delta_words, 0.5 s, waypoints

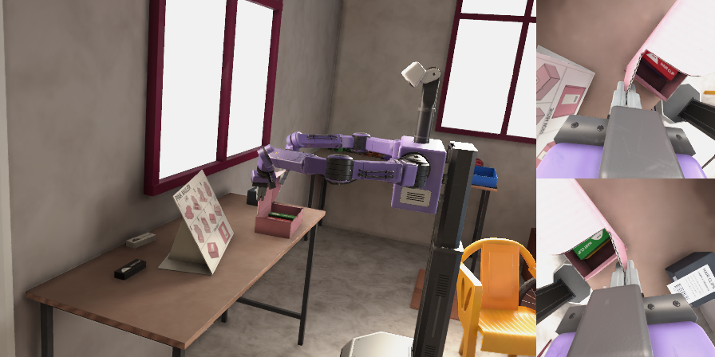R 107 557 2267, -29 91 -31, -72 1 70, 6. L 17 555 1964, -8 91 41, 98 0 19, 6. Base. Camera 731, 2 23 97, 100 -9 0

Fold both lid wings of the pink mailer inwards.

R right 12 up 2 near 22 cw 24 close 1 L right 22 away 12 ccw 24 close 1 B500500500
